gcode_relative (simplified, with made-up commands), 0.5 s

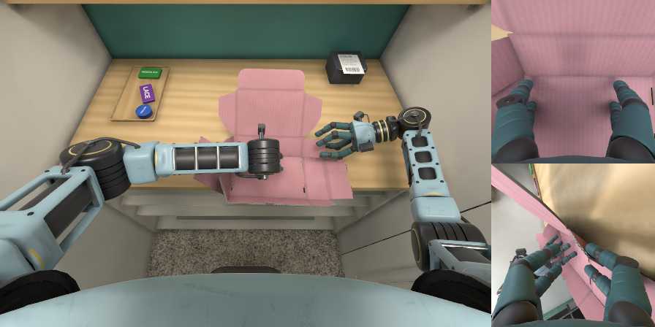R 490 -229 66, 4 90 -44, -13 -43 -89, 34, tips 19 -25 131, 19 25 131, -19 25 131, -19 -25 131. L 454 -42 23, 47 -2 -88, -4 -100 0, 112, tips 19 66 131, 19 -65 131, -19 -66 131, -19 67 131. Base. Head 0 60. Camera 119 -1 586, 50 0 -86, 0 -100 0

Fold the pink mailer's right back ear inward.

T1 G91 G1 X-17.6 Y40.7 Z5.6 A-5.6 B-4.2 C1.2 S34.2
T2 M100 (middle) 0.0 1.2 1.1
